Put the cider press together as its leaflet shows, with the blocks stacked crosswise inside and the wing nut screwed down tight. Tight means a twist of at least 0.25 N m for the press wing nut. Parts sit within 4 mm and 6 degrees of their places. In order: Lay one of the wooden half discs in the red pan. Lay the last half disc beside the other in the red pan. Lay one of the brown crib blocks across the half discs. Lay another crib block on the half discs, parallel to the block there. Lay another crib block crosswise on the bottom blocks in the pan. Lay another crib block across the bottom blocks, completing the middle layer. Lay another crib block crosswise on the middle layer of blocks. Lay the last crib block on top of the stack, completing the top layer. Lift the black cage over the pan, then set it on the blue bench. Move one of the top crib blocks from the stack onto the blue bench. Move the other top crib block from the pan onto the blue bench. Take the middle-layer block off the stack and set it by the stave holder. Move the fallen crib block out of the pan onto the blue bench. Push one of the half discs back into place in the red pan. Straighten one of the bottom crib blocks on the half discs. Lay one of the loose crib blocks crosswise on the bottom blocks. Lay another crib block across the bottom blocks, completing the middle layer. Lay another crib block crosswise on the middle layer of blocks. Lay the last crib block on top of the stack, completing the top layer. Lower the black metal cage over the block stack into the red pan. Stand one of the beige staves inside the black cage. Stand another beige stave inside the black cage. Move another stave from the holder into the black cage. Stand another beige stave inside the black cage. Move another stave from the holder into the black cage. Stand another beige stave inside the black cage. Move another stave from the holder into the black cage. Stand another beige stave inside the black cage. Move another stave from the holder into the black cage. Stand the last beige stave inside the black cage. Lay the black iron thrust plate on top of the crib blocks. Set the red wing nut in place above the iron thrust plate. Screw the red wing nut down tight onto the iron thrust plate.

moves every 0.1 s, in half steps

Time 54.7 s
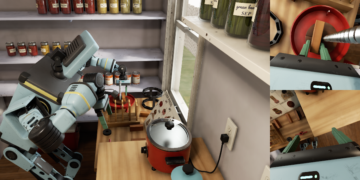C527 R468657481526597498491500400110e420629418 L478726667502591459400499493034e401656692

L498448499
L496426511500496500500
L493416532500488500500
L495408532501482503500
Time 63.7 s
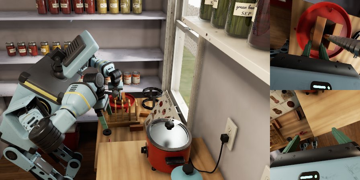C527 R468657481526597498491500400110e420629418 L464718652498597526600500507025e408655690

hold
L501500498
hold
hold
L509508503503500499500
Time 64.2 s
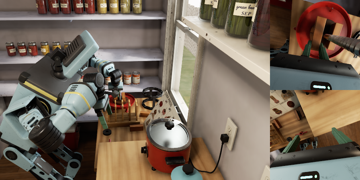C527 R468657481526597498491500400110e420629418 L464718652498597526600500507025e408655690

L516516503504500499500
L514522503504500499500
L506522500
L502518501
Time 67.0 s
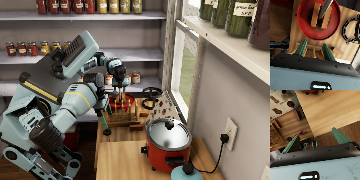C527 R468657481526597498491500400110e420630418 L475700630497595530600500509053e431650680

L558502406502498501510e595484427
L560500407e586474422
L560500407500498500509e578470417
Re498500499 L559498408501498498500e569462412
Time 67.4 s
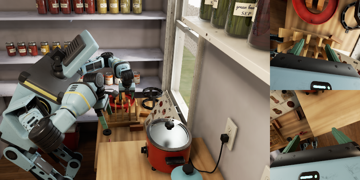C527 R468657481526597498491500400110e420629418 L487700609496595531599500510072e449645663

L559500408503500499509e563470405
L559498408e557486403
L559506410500498500510e548498405
L555526415
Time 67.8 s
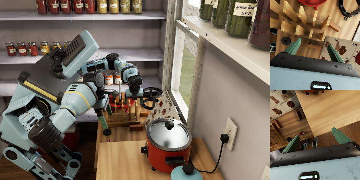C527 R468656481526597498491500400110e420629418 L498700592496595532599500511091e462641642

L546552429503498499509
L530578456
L515598480503498499510
L506604496
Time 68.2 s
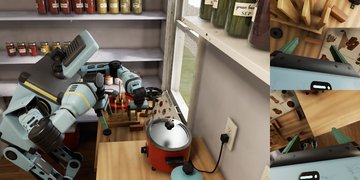C527 R468657481526597498491500400110e420629418 L505718581496594534599500513110e467649628

L502586501
L499552502500500500500
L499520502
L500506500
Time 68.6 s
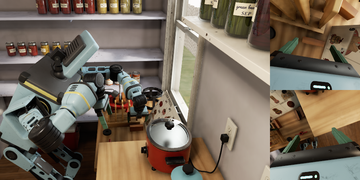C527 R468657481526597498491500400110e420629418 L505728581496594534599500513110e468656626

hold
hold
hold
L495524502
L492548506500502500500
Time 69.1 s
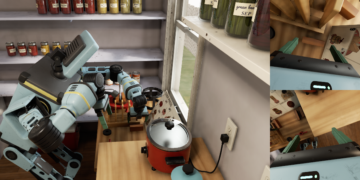C527 R468657481526597498491500400110e420629418 L504730581496594534599500513110e468657626

L494558504
L499552502
L500540500
L500524500
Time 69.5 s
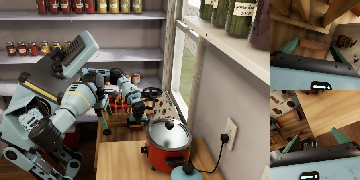C527 R468657481526597498491500400110e420629418 L503741581496594534599500512110e467663625

hold
L500502500
hold
hold
L500500500500500500474
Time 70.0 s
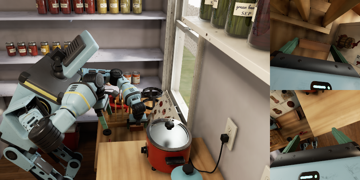C527 R468657481526597498491500400110e420629418 L504742581496594534599500512110e467664625

hold
hold
hold
hold
hold
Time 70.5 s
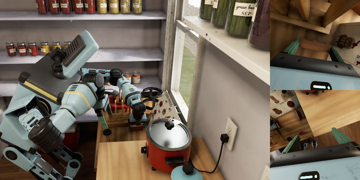C527 R468657481526597498491500400110e420629418 L504742581496594534599500512093e467664625

L500482500
L498452499e501466509
L501422498
L500404500
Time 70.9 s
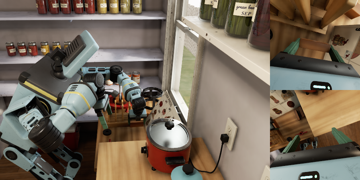C527 R468657481526597498491500400110e420629418 L504730581496594534599500512093e467658626

L500394500
L498392499500502500500
L497392503
L494394511e490440518
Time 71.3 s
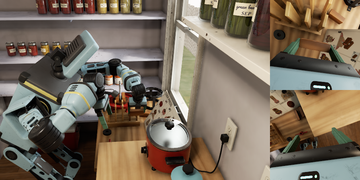C527 R468657481526597498491500400110e420629418 L503710582497594534599499511093e466646630

L486404529499502502500e482430528
L475418553e468422550
L465442575e459438570
L458468589500500500500e454466583
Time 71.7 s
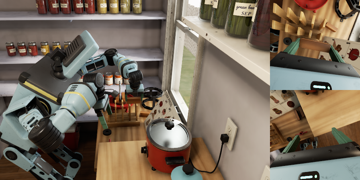C527 R468657481526597498491500400110e420629418 L498692595497594534600500510093e460632640

L456488595
L456498597
L454500596
L453500598500502500500
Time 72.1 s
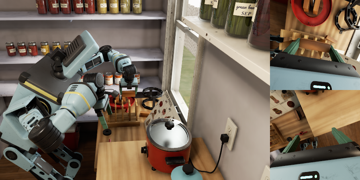C527 R468657481526597498491500400110e420629418 L488691616497594534600500509093e449632660

L455500599
L455500599e426518572
L455502599e422520566
L456500597502502501500e419532563
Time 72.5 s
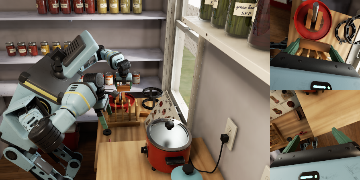C527 R468657481526597498491500400110e420629418 L479691638497594534600500509093e432636677

L459516587
L467546571
L478566550
L491568533
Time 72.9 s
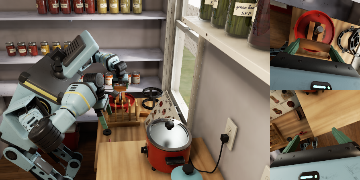C527 R468657481526597498491500400110e420629418 L473699651497594534600500508093e419645686

L498552518
L499530508
L499512502
L500504500
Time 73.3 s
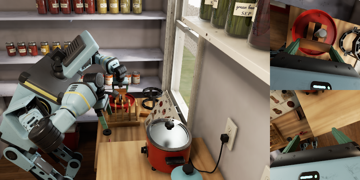C527 R468657481526597498491500400110e420629418 L473707653497594534600500508093e417648687

L500502500
hold
hold
hold
L501510509502502501500
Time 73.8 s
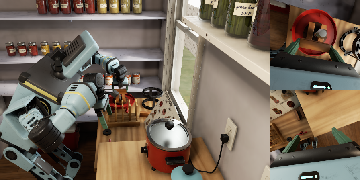C527 R468657481526597498491500400110e420629418 L473707653498594534600500508093e417648687

L500522517503502499500
L499528515503500499500
L500526506
L500522500
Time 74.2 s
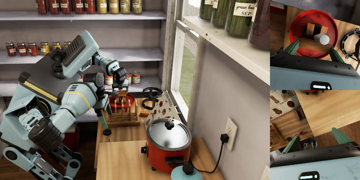C527 R468657481526597498491500400110e420629418 L473713656498593536600500507093e416649687

L500516500
L500510500
L500506500
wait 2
L500502500
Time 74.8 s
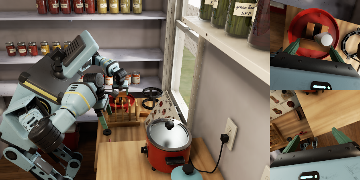C527 R468657481526597498491500400110e420629418 L473715656498593536600500507093e417650687

L500500500
L501498498
hold
L499500497
L499500497500500500510
L500500500500500500509
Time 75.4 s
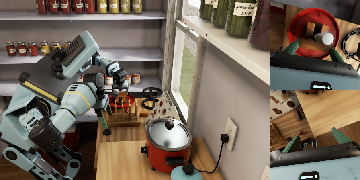C527 R468657481526597498491500400110e420629418 L473715655498593536600499507100e417650687

hold
hold
L500494500
L500468500
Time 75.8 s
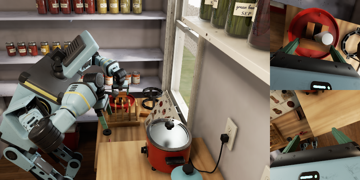C527 R468657481526597498491500400110e420629418 L473714655498593536600499507102e417650687

L501440492498500499500e496482499
L509442461492500499500e518474490
L519458426485500499500e541474480
L527476404481500500500e554474472
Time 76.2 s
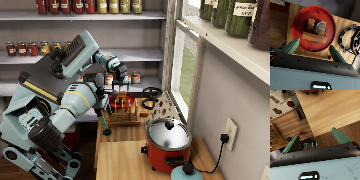C527 R468657481526597498491500400110e420629418 L475703647499595530600499507102e420645685

L529486393479500499500e561472464
L531490388479500499500
L531490388477500498500
L531492388477502498500
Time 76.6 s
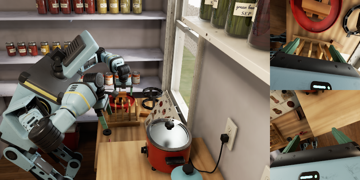C527 R468657481526597498491500400110e420629418 L480701624499599515600500507102e434640677

L531490388478502497503
L531490388478500497500e553488451
L530492390477500498500e549490451
L530496390475500498500e548498449
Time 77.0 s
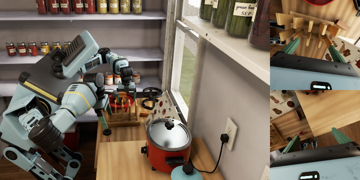C527 R468657481526597498491500400110e420629418 L486699602500600501600500506102e445638666

L531502388475500498504e546504448
L530510390478500497500
L529518392478502497500
L529528393477502498500
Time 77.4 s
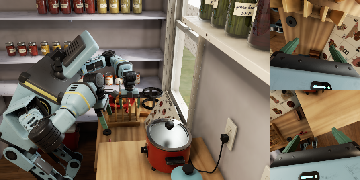C527 R468657481526597498491500400110e420629418 L492701575501598482600500505106e455640654

L530534396475500498500
L529540398476500496500
L529544400478500497500
L530546400478500497500e528538438
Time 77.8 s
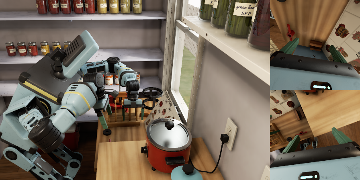C527 R468657481526597498491500400110e420629418 L497708555501595468600500505106e463648641

L530546400478500497500
L530546400478500497500
L529546400478502497503
L529546400478502497500
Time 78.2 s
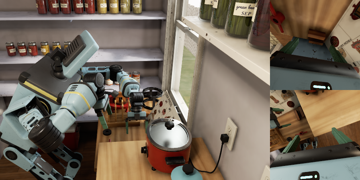C527 R468657481526597498491500400110e420629418 L503719530502587451600500504107e468658626

L530544402478500497503
L528542408480500497500
L525538417482500498500
L517526446488500498500
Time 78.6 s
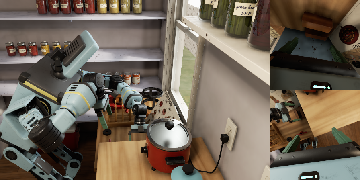C527 R468657481526597498491500400110e420629418 L508727509502578438600501503110e468670609

L510514478494500498500
L506504496
L503502499
hold
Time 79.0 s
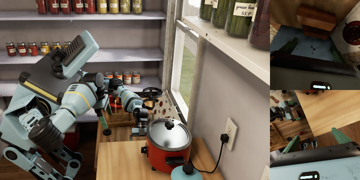C527 R468657481526597498491500400110e420629418 L509729506502577436600500503110e467673606

hold
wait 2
L500500500
L498512499498498499500
L495532496
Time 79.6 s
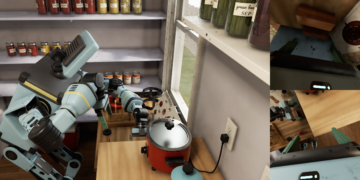C527 R468657481526597498491500400110e420629418 L509730506503576435600500504110e467673606

L494548498500498500500
L496552499
L499544502
L500530500
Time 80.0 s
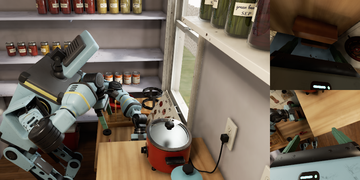C527 R468657481526597498491500400110e420629418 L508740506503576435600500505110e465679604

L500514500
hold
L502500501
hold
hold
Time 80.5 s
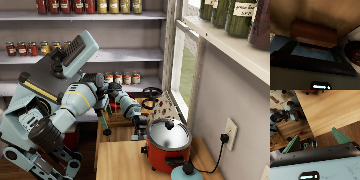C527 R468657481526597498491500400110e420629418 L508742506503576435600500505110e465680604

L499500496502498501500
L499500491502498501474
hold
hold
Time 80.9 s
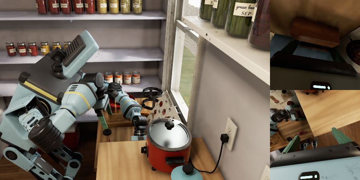C527 R468657481526597498491500400110e420629418 L508742504503577436600500506094e465680602

hold
L500494500
L500468500
L500436500
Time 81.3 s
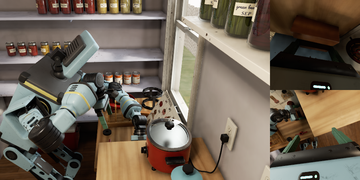C527 R469657481526597498491500400110e420629418 L508739504503577436600500506093e465678603

L500410500
L499398497
L501392498
L498392499499500502500
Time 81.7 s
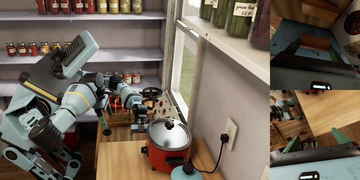C527 R468657481526597498491500400110e420629418 L508718505504577436600500506093e468666607

L498390499
L498392499
L499390497
L500392500
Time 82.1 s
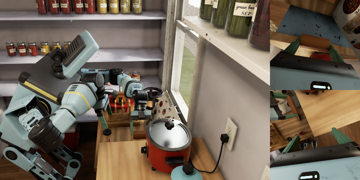C527 R468657481526597498491500400110e420629418 L508695505504577436600500506093e469654608

L500392500498500499500
L498394506
L493398521
L488406540
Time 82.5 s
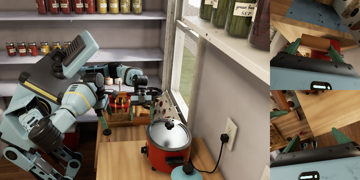C527 R468657481526597498491500400110e420629418 L508672507504577436600500507093e468642609

L483428566e488458564
L480452588
L476476600
L475490603
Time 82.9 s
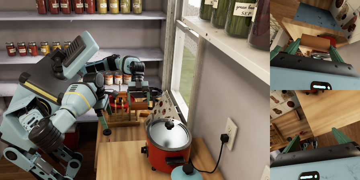C527 R468657481526597498491500400110e420629418 L504661524505577436600500507093e466636626

L474500605
L476502606
L476502606
L475502603
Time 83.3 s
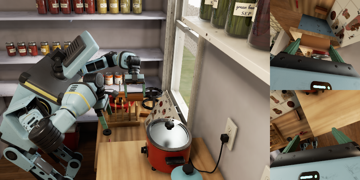C527 R468657481526597498491500400110e420629418 L499661547505577436600499507093e459638647

L475502603
L476502606
L476502606499500502500
L475500603
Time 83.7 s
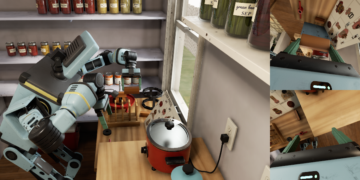C527 R468657481526597498491500400110e420630418 L495661567505577436600500507093e448642665

L475500603
L474500605e433508559
L476502606
L475500603
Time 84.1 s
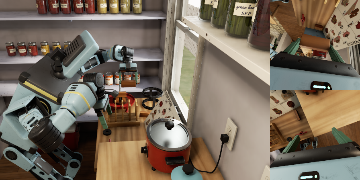C527 R468657481526597498491500400110e420629418 L489661592505577436600500507093e433645678

L475502603
L476498604
L476500604500500500500
L475500603
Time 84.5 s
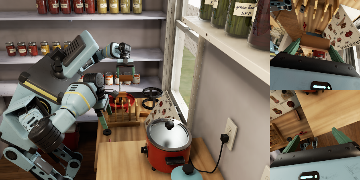C527 R468657481526597498491500400110e420629418 L484661615504577436600501507093e419648686

L476500606
L476500604501500498500
L475500603
L475502603
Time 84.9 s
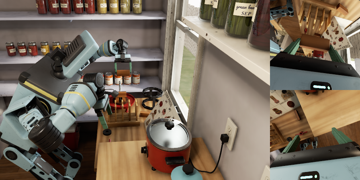C527 R468657481526597498491500400110e420629418 L479661638505577436600500507093e407650690

L476502604
L476506604500500500500
L476518600
L478536594
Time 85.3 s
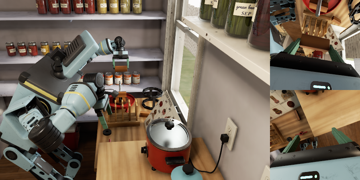C527 R468657481526597498491500400110e420629418 L475662657504576436600500507093e400651692

L483562574
L488584553
L496598530
L499604515503498499500
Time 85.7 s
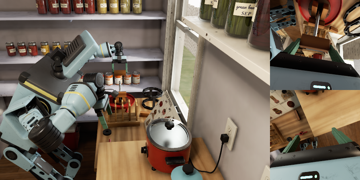C527 R468657481526597498491500400110e420629418 L472679672504576435600501507093e395652693

L501608504e484510503
Re503504499 L500604500e494512500
L501588492
L503566486
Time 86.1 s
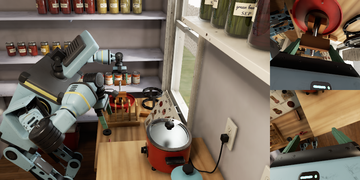C527 R468656481526597498491500400110e420629418 L471699673504576436600500507093e393654693

L500546487
L502520494
L501506498
L500502500
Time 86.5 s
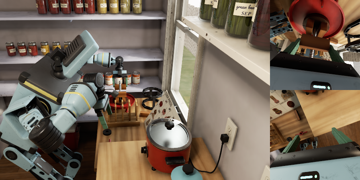C527 R468657481526597498491500400110e420630418 L472707670504576436600500507093e393654693

hold
L500500500
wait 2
L498510489504498501500
L495524477505498504500
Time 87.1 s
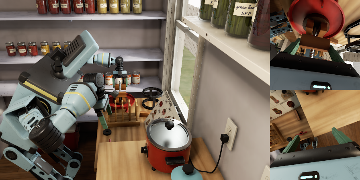C527 R468657481526597498491500400110e420630418 L472708669505577437600500508093e393654693

L496532482
L500532494
L500526500
L500516500
